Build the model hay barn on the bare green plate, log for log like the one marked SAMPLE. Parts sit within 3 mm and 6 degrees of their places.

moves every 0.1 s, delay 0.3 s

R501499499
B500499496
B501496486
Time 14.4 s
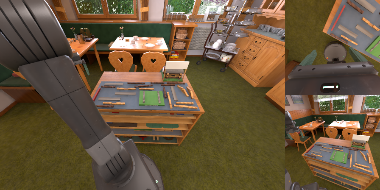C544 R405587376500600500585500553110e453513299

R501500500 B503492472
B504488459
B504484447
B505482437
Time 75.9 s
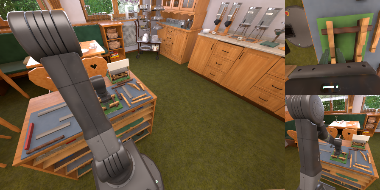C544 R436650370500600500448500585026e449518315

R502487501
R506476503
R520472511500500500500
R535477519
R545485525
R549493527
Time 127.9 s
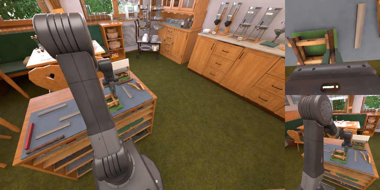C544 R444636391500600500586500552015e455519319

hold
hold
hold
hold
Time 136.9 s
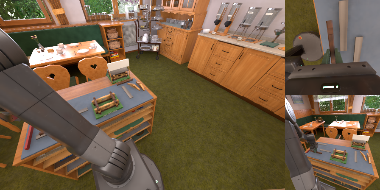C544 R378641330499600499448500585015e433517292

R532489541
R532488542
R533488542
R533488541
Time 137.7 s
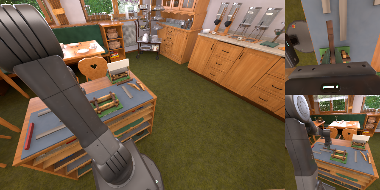C544 R406631365499600499448500585015e445515304

R532500540
R526512532
R519522523
R510523512
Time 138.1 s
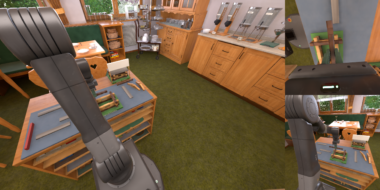C544 R419628383499600499448500585015e448517312

R503517504
R500509500
hold
hold
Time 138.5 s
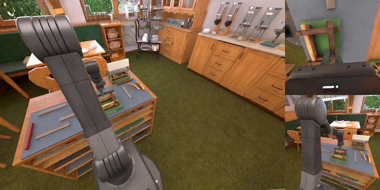C544 R425637390500600500448500585015e446521320

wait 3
R500499498
hold
hold
R500499499
hold
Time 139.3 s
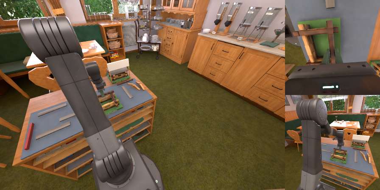C544 R424638389500600500448500585015e446521321

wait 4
R500501499500501500500
R500503499
R501504499
R501505499
R501505499
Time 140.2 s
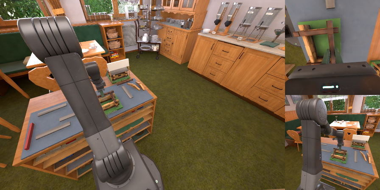C544 R424639389500600500449500586015e446521321

R500503499
R500501499
hold
hold
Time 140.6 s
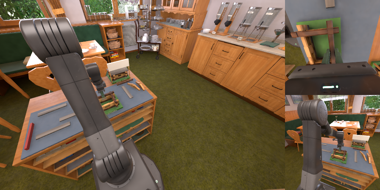C544 R424641389500600500449500586015e445522322

R501501499500500500511
hold
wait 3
R500499499
hold
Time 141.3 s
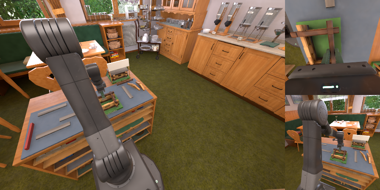C544 R424641389500600500449500586026e445522322

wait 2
R501487500
R502476503
R509471516501500501500
R516475531
R522486542501500501500
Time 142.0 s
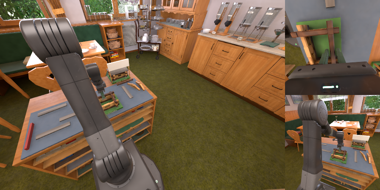C544 R424638389500600500449500586026e447521320

R524498547502500501500
R525505549
R525508549503500501500
R525508548
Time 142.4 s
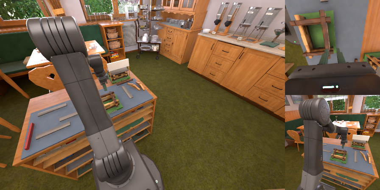C544 R432630404498600501449498586026e450524328

R525508548503500501500
R525508548503500501500
R525509548503500501500
R524511547
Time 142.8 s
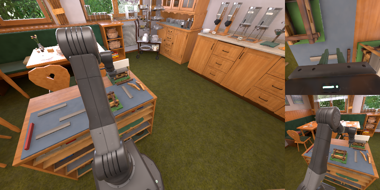C544 R442633425497600504449495586026e452533343

R522514546502500501500
R518520540503500501500
R514524531
R507522518
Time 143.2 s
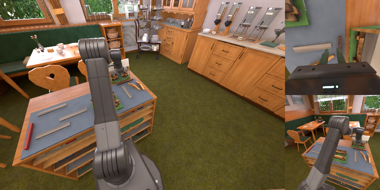C544 R453638446495600506449492585026e456546358

R503516508
R500508501
hold
hold
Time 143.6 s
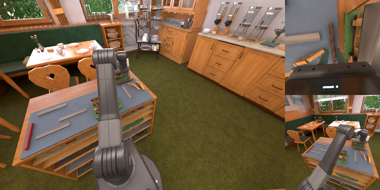C544 R458648457495600508449490585026e458556366

hold
hold
R499505499
R498512499
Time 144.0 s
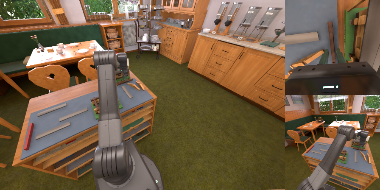C544 R458649458495599509449490585026e458556366

R498516500
R498516500501499500500
R499513500
R499508499
R500503499
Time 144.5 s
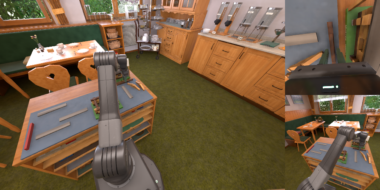C544 R457654458495599509449490585026e457559368

hold
hold
R500498499500500500483
hold
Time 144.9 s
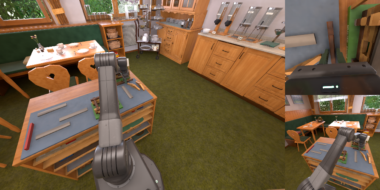C544 R457658458495599509448489585026e457560368

hold
hold
hold
hold
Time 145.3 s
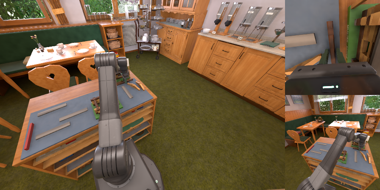C544 R457658458494599509448489585015e457560368

R499499499
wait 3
R501488498
R501475495
R499463486
R496460475
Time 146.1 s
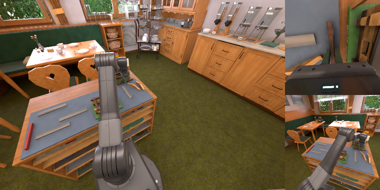C544 R457657458495599509448489585015e457559368

R493465464499500499500
R490474455498500499500
R488482450498500499500
R487486448498500499500
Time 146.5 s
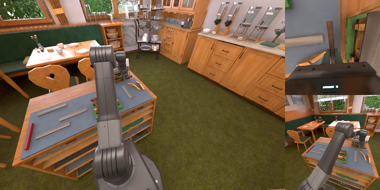C544 R456641449495599509448490585015e457546358

R487489448498501499500
R487490448498500499500
R487489447498500499500
R487489448498500499500
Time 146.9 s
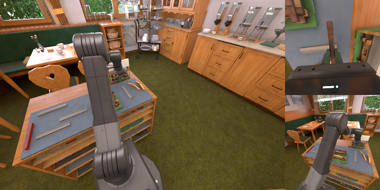C544 R451635427496600507448492585015e455532342

R487489448497500499500
R487490448
R487490448498500500500
R487491448498500499500
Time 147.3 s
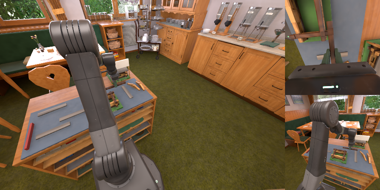C544 R445631405498600504448496585015e455522326

R487495448498500499500
R487501449498500499500
R490513458
R493523470498501500500
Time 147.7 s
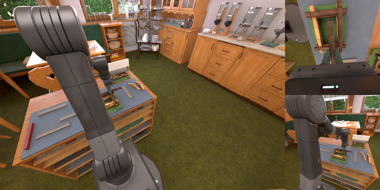C544 R439628383499600502448498586015e456515309

R496523484
R498518495
R500509499
hold
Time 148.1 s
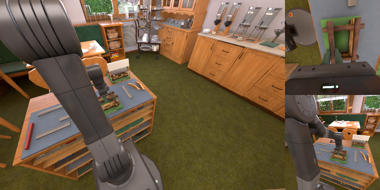C544 R436635370500600500449500586015e455514305

hold
hold
R500500500
hold
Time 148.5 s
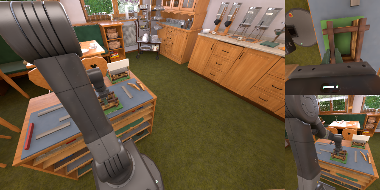C544 R436638370500600500449500586015e454514306

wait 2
R500501500501499500500
R500502500
R500504500
R501505500
